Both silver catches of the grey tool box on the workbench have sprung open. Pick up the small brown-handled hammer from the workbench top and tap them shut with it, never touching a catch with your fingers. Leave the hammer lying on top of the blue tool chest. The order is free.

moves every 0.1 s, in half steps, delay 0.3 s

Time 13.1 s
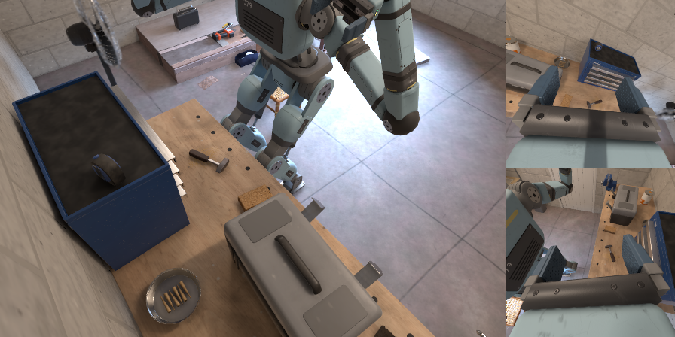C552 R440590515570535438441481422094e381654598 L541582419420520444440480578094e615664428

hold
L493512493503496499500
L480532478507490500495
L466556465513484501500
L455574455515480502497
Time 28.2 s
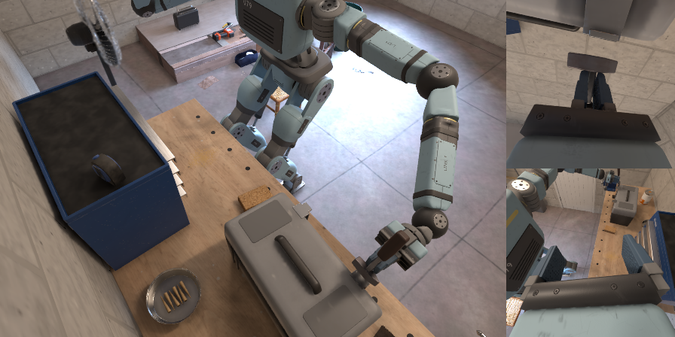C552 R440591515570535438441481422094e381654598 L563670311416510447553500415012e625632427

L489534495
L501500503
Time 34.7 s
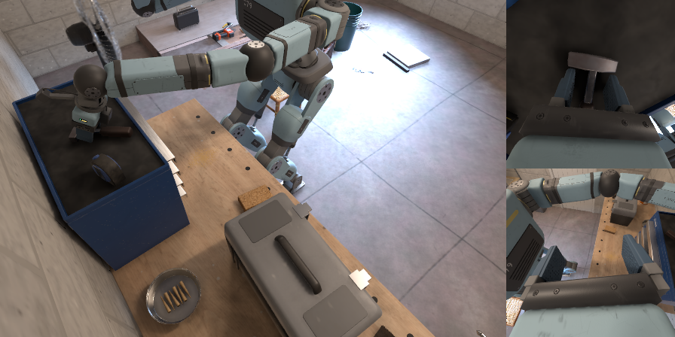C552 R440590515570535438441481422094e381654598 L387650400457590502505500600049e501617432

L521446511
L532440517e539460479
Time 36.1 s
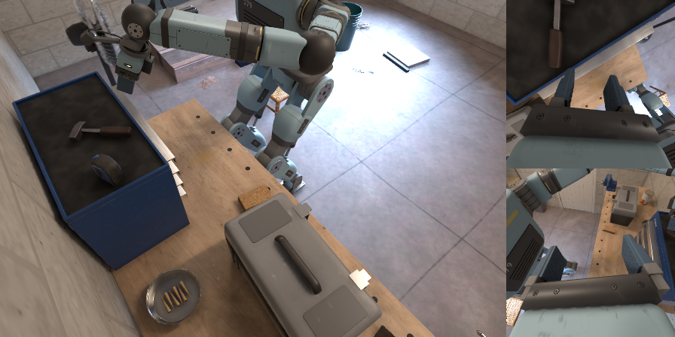C552 R440590515570535438441481422094e381654598 L418624420456590502505501600049e537601417

hold
hold
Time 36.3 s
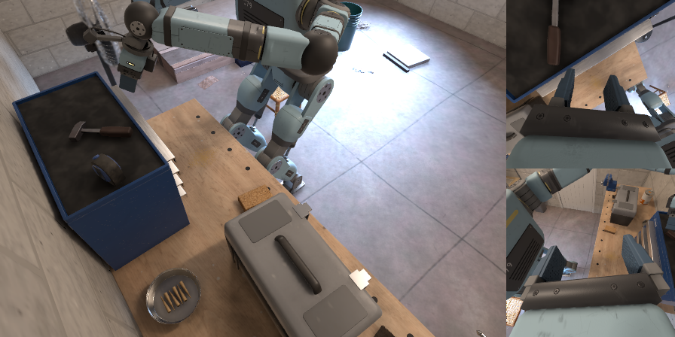C552 R440590515570535438441481422094e381654598 L418624421457590502505500600049e537601417

hold
hold
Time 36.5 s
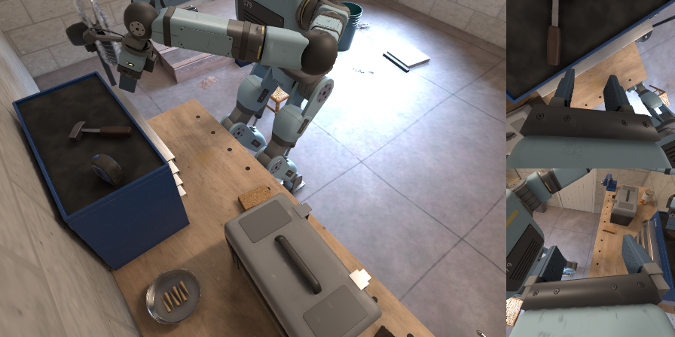C552 R440590515570535438441481422094e381654598 L418624421457590502505500600049e537601417

hold
hold
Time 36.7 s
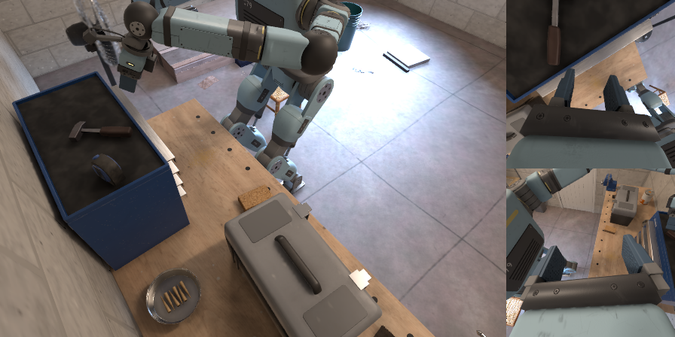C552 R440590515570535438441481422094e381654598 L418624421457590502505500600049e537601417

hold
hold
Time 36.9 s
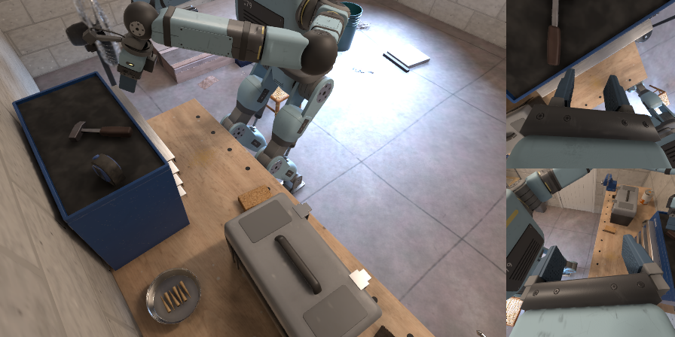C552 R440590515570535438441481422094e381654598 L418624421457590502505500600049e537601417

hold
hold
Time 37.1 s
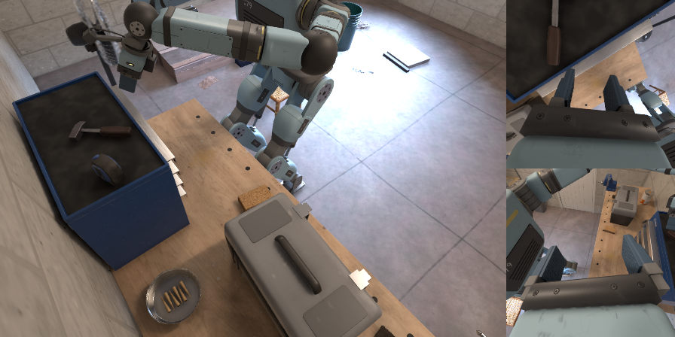C552 R440590515570535438441481422094e381654598 L418624421457590502505500600049e537601417

done
